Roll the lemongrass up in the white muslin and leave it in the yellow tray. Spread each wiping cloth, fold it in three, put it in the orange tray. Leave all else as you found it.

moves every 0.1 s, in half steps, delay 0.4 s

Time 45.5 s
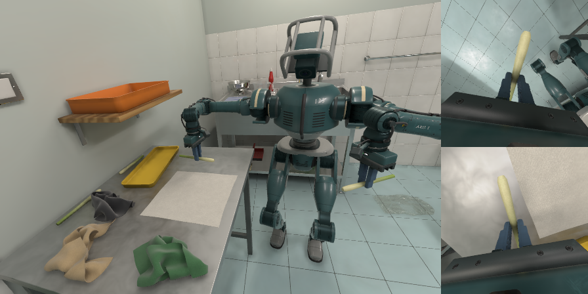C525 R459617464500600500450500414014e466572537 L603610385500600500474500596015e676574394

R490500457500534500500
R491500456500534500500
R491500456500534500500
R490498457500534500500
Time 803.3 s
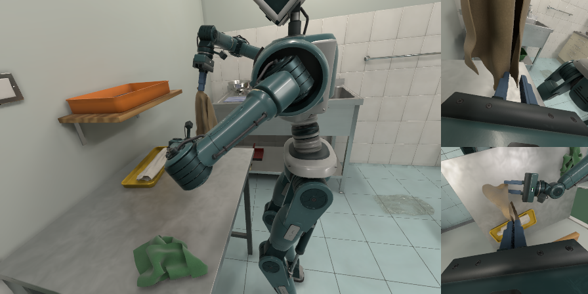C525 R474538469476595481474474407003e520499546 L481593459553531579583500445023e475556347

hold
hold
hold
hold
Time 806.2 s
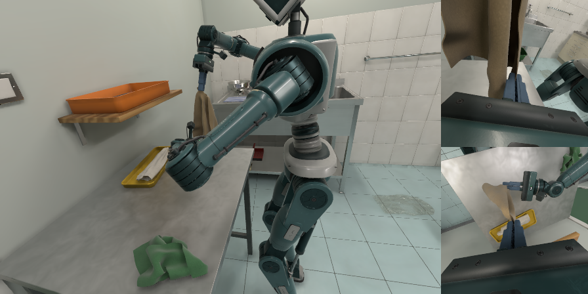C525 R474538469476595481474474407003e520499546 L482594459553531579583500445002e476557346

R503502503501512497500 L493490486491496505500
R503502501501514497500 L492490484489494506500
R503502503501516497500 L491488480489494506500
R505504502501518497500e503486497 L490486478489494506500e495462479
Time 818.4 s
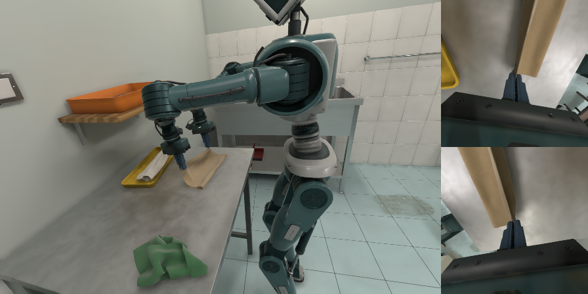C525 R471614491516598493409518538003e512528543 L448610435516598493591483462002e460526373

R502502499502500506500 L502502499504500505500
R504504499504500507500 L504502499504500507500
R504504499505500509500 L506504498503500509500
R506504498506500511500 L505504496504502511500e499488492
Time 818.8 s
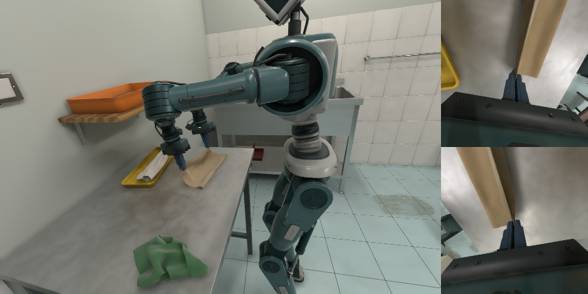C525 R471614491515599494409517538003e512528543 L448611435515599493591483462002e460526373

R506504500506502511500e504488505 L505504496506502511500
R506504500506502513500 L503504497506500513500
R506504500507500514500 L506504498507500514500
R510506499507500514500 L511506496507500514500
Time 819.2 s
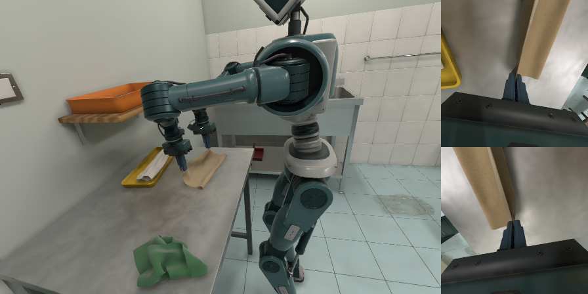C525 R472615491509600497408509538003e513528544 L449611435508600496592491461002e460524371

R512504498507500514500 L513504495507500514500
R513504495507500514500 L514506493506500517500
R513504495507500514500 L514506493506500517500
R516504497508500516500 L514504493507500514500
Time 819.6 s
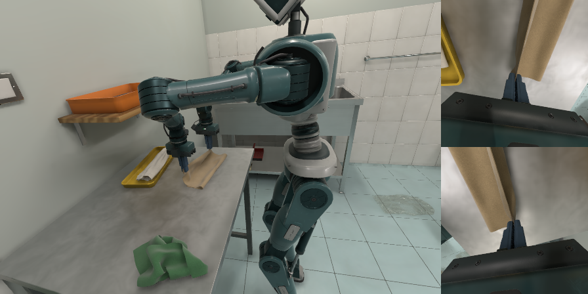C525 R474616491498600501408498539003e514526545 L450612435498600501592502461002e460522368

R514504497508500516500 L515504495507500514500
R514504497507500514500 L515506495506500517500
R514506497507500514500 L517506494506500517500
R514508497508502516500e496510495 L514508493507500514500
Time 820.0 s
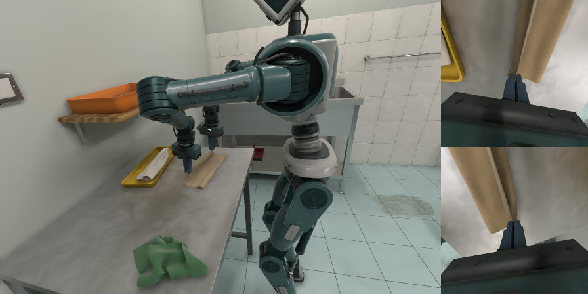C525 R477616490486599506409485538003e515526546 L454613433487599506591515461002e461522364

R513510495508502516500e494510494 L514512493507500514500e501508491
R513510495509500514500 L514514493505500515500
R513510495509500514500 L515512495506500517500
R512512498507500514500 L516512492508500516500
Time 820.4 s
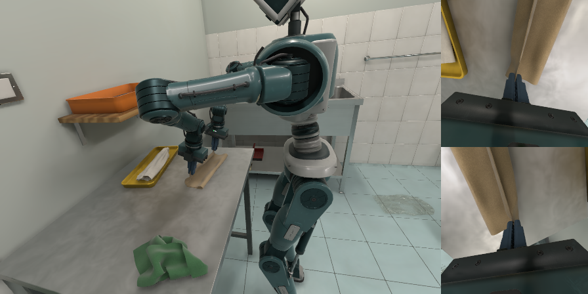C525 R479617489475596510411473538003e515528546 L457615432475596511589527462002e461523362

R511510496508500516500 L514512493507500514500
R513512495508500516500 L514514493505500515500
R513512495507500514500 L514516493505500515500
R511514496506500513500 L513516494507500514500
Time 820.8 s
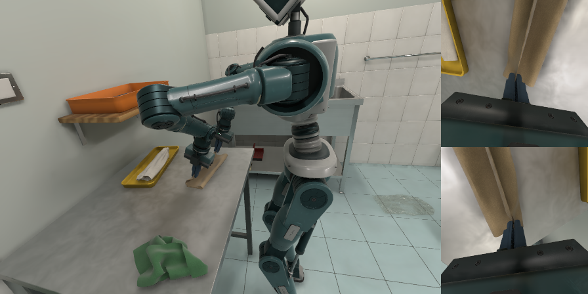C525 R482619488464592515415461536003e514532544 L460617431464592515585539464002e461527361

R509514497506500511500 L511516494506500513500e508534491
R508514499506500511500 L511518494504500511500e511542488
R506512500505500509500e504528494 L509514495503500509500e511536488
R506510498504500507500e510530499 L507512496503500508500
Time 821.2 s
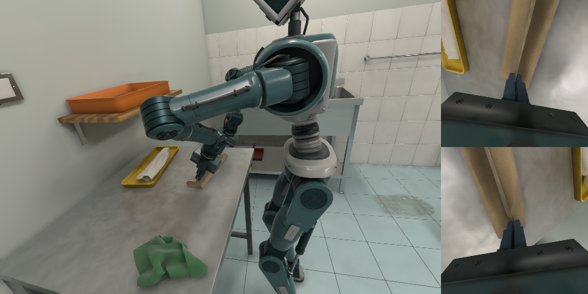C525 R485622487454587519420450534003e513537542 L463620430454587520580550466002e462533360

R504506501504500505500e511524501 L506508498502500506500
R503504501
hold
R503502501500502500500
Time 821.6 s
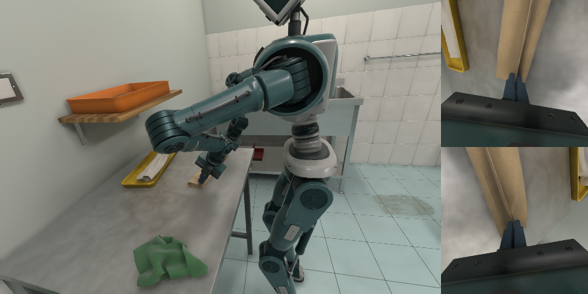C525 R486624486448583522424444532003e514543541 L465624429448583522576556467002e464540358

hold
hold
R506498498498500494529 L505496496499500496530
R513494494496500489500 L511492496497498491500
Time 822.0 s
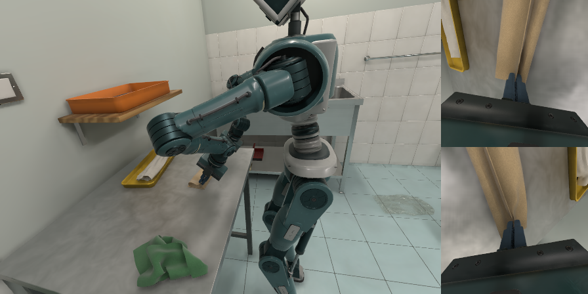C525 R486624486447582522425442532003e515545541 L466624429447582522575557468002e465541359

R513494494495498485500 L509492497495498485500
R509498495492498482500 L508498497492500482500
R507500496491500480500 L506500498491500480500
R509500495490500478500 L508502497490500478500
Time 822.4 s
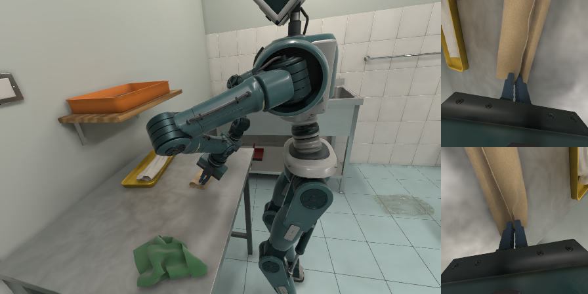C525 R488624485450584521423446533014e515544541 L467623428450584521577554467015e464540358

R509500495488500479500 L508502497490500478500
R509500495488500477500 L509502497490500478500
R509502495490500476500 L508502497490500476500
R509504495490500478500 L508504497490500476500
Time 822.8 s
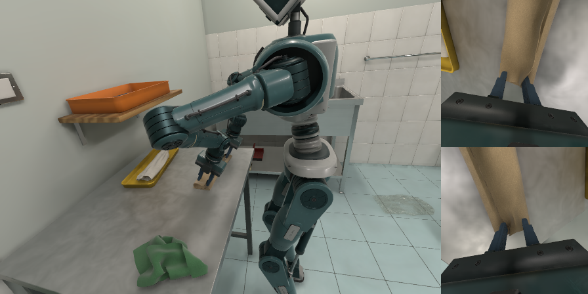C525 R490624484463592516415460535032e516541544 L468623428463592516584540465032e463536358

R509506495490500478500 L505506496490500478500
R507506496490500476500 L506506498490500478500
R508504497490500478500 L506504498493500479500
R508504497492500482500e498490501 L506504498494500481500e496488512
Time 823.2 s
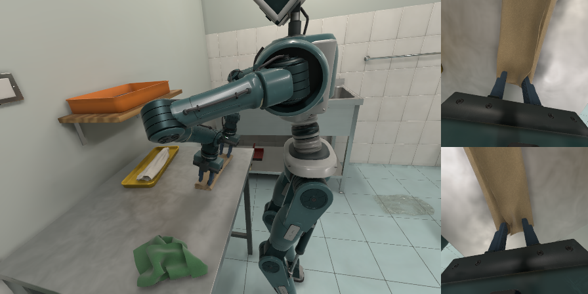C525 R492624483479597509410477537032e517538545 L470624427479597509590523462032e462533360

R505502496493500486500 L504502499493500486500
R503498497494500489500 L504498499494500489500
R506484498 L505482496
R506468498499500498500 L503466497499500498500
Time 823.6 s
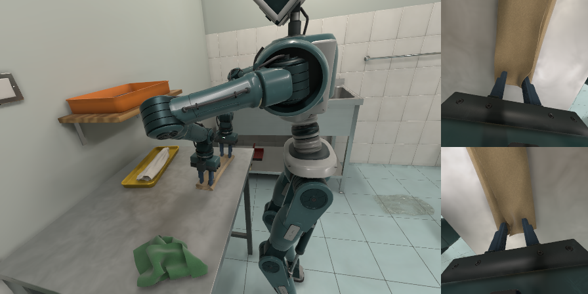C525 R494625483495600503408495538032e517536546 L471625427494600503592506462032e462531362

R493460504 L491458505
R478462510 L472460512
R470466512 L465466514
R472472512 L468474513
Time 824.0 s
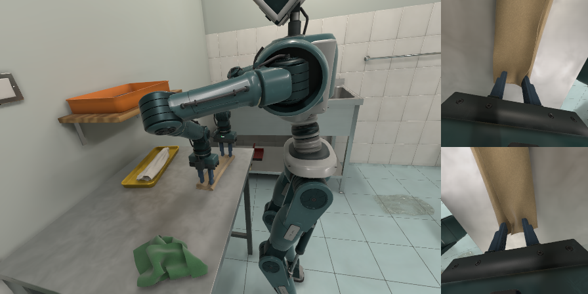C525 R495622482500600500408500539032e517534546 L472621426500600500592501461032e461528362

R486484507 L482484508
R495494504
hold
hold
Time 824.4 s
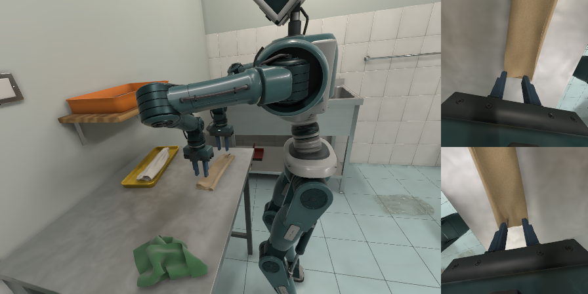C525 R489615484500600500408500539032e517529548 L466614429500600500592500461032e461524362

R500506500 L502502499500508500500
R501512504 L502502499500516500500
R502516506500498500500 L503502497500522500500
R503518508 L505502496500528500500
R502520506 L505502496500530500500
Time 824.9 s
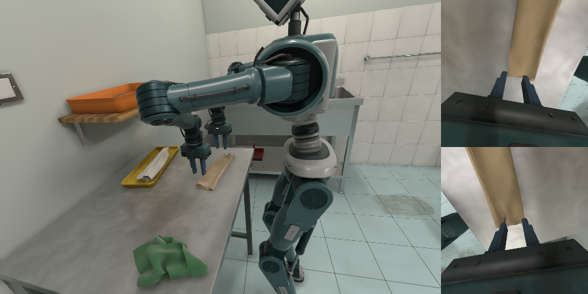C525 R489614485500600500408500539032e518529548 L465613429500600500592500461032e461524362

R502522506498498501500 L505502496500530500500
R504522505e499504498 L505502496500530500500
R503522503e497504497 L505504496498530501500
R498520501501500502500 L502504495498530501500
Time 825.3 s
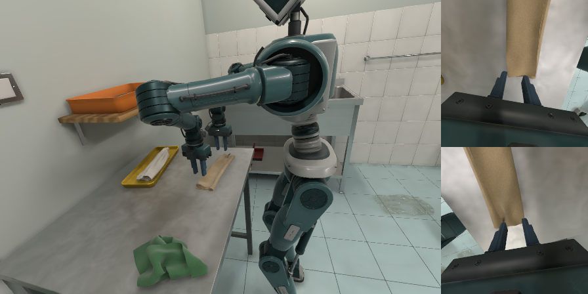C525 R489618486500600500407500538032e518531548 L466614429500600500584500445032e461523362

R500520500 L503502497500530500500e499492504
R500516500 L503500497500524500500
R500512500 L504500499500516500500
L502502499500510500500
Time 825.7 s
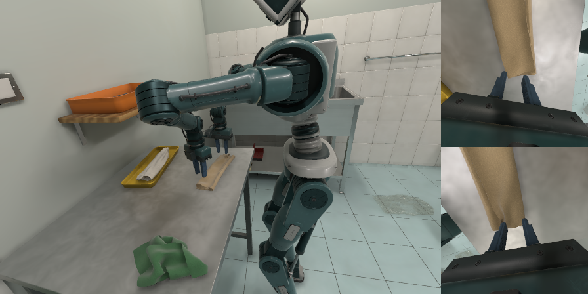C525 R490622487500600500407500537032e518532548 L467614428500600500569500428032e461523362

hold
L500500500
hold
R500500500500500500526
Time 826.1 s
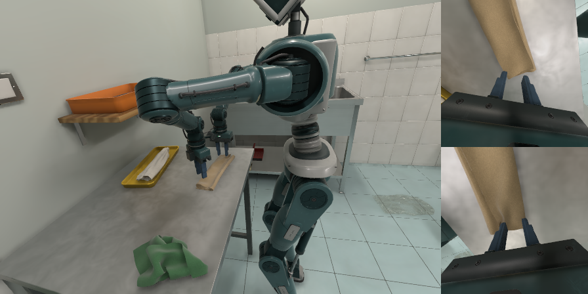C525 R490625487500600500407500537032e518534547 L468614427500600500557500418032e461522362

R502502499 L500500500500508500500
L502502499500516500500
R504504499 L503502497499524498500
R506506498 L503502497499528498500
R508506497502500499500 L501504497500530500500
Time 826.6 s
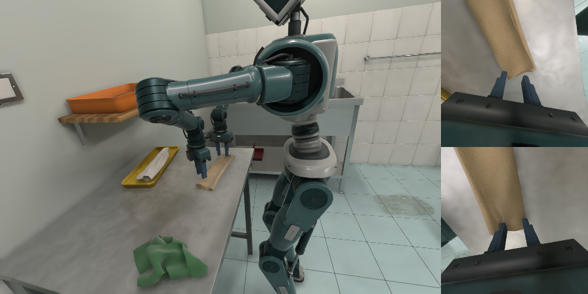C525 R490625487500600500407500537042e518534547 L468614427500600500554500416032e461522362

R508504497 L503504497500532500500
R508502497 L503504497500532500500
R508502497 L503502497500530500500
R508504497 L501502497500524500500
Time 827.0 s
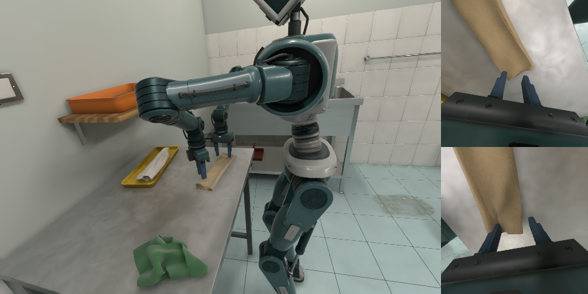C525 R491626486500600500407500537058e518534547 L468615427500600500537500407032e461522362

L502502499500518500500
L500502500500510500500
hold
L500500500
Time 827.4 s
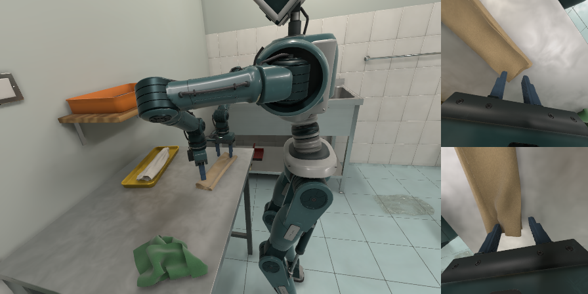C525 R492627486500600500407500537058e518535547 L469616426500600500516500401032e461522362

hold
R502500499
R502494499
R500486500
R500478500
R500474500
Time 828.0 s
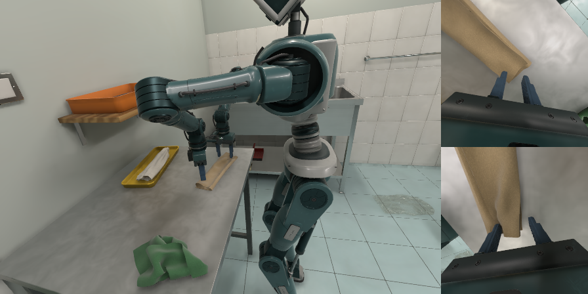C525 R493627486500600500407500537058e518535547 L469616426500600500512500401032e461522362

R501472502497500499500
R503472501
R504472501500500500500
R504474501
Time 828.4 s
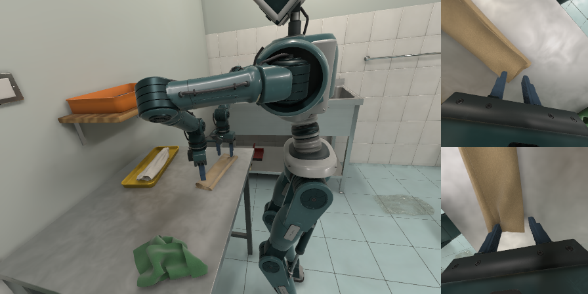C525 R493624486500600500407500537058e518533548 L469616426500600500512500401032e461522362

R505480502
R504484501
hold
R500496500
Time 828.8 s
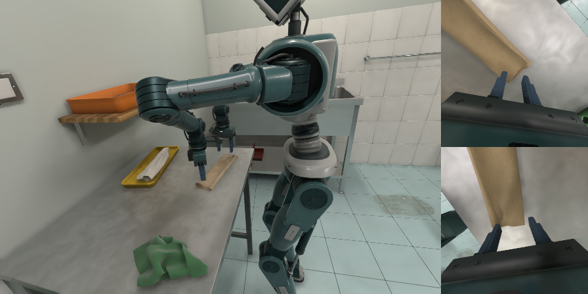C525 R493618486500600500407500537058e520530549 L469616426500600500512500401032e461522362

hold
hold
R500502500500492500508 L500500500500504500534
R499504498500484500500 L501500502500506500500
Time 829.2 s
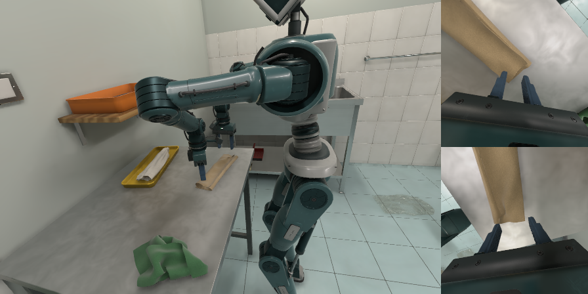C525 R494615486500600500407500537058e521529550 L469616426500600500512500401032e461522362

R501504497500478500500 L501502502502508499500
R501502497499474503500 L503502501502510499500e499494503
R501502497499470503500 L502502499500510500500
R501504497501466502500 L503502501500512500500
R503506497500464500500e492494494 L501504502502514499500
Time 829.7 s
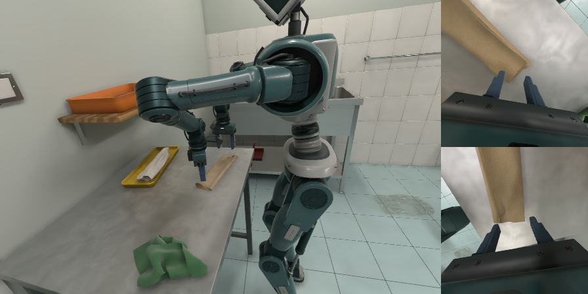C525 R494615486500600500405500530066e520529550 L469616426500600500509500400051e461522362

R502504495500462500500 L501504502502514499500
R502504495501460502500 L503502501503514501500
R503504497499460503500 L503502501503514501500
R501504497499460503500 L501502502502514499500
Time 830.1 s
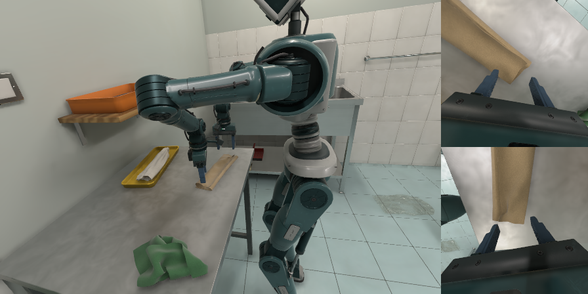C525 R494616486499600499400499507066e519528549 L470616427501600501500501400066e461521363

R501504496501460502500 L501502502500514500500
R502504495501460502500e492492494 L503504501500514500500
R503504497499462503500 L503504501502514499500
R501504497499462503500 L501502502502514499500
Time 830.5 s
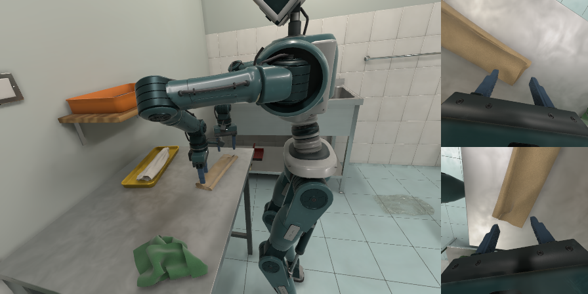C525 R495617485498600498403498477066e519527549 L470617427500600502490502401066e461521363

R503506497500460500500 L501502502502514499500
R501504496500460500500 L501502502502514499500
R502504495501462502500e492492494 L503504501502514499500
R503504497499464503500 L503502501500514500500
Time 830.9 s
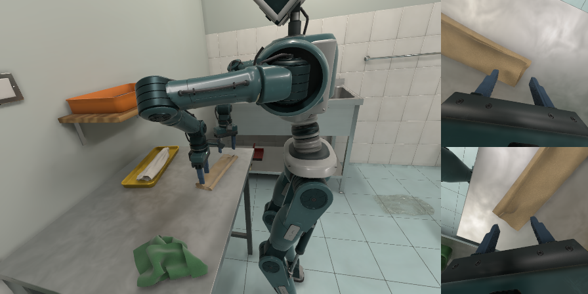C525 R496618484498600497413497450066e518526548 L470618427501600503479503402066e461521363

R502504495499466503500 L503502501500514500500
R501504497501470502500e501504502 L501502502502512499500
R501502497500474500500e505514502 L501502502502508499500
R502502499500478500500 L501500502501506502500
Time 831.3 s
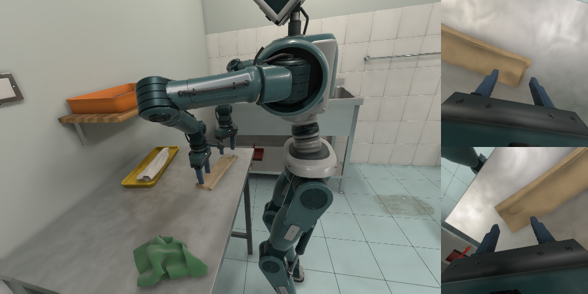C525 R496619483498600497432496427066e516524547 L471618428502600504469504405066e461522363

R500502500500484500500 L503500501501506502500
R499502498500492500500 L502502499
R499500498
hold
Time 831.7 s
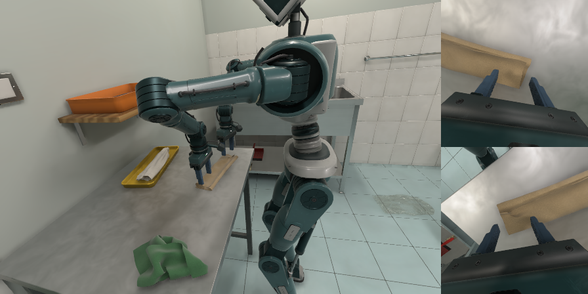C525 R496619482498600496449495414066e517526547 L471618428502600505462505408066e461522363

hold
R500510500 L500510500
R502520499 L500520500
R502526499 L500528500499500498500
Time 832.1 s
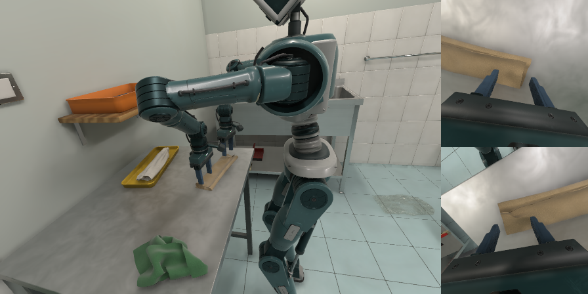C525 R496620482498600496454495411066e516526547 L471619428502600505460505409066e461522363

R500528500499500503500 L501528502
R502528499 L501528502e502530499
R502522499 L500522500e504532492
R500512500 L499514498
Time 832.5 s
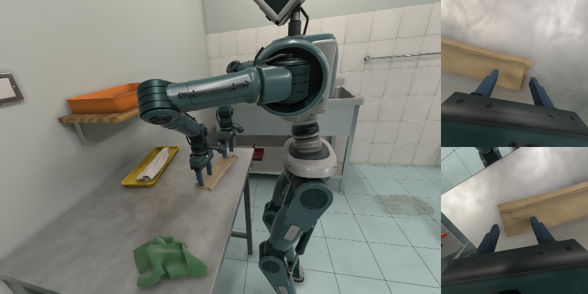C525 R497623482498600495454495411066e516528546 L471622428502600505460505409066e461524364

R500504500
R500500500500498500500
hold
hold
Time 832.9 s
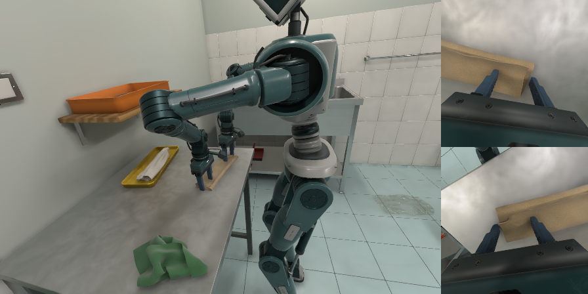C525 R497628482497600495454494411066e516531546 L471627428503600504460505409066e461530364

hold
hold
hold
R500502500 L498502501
R500506500 L498504501
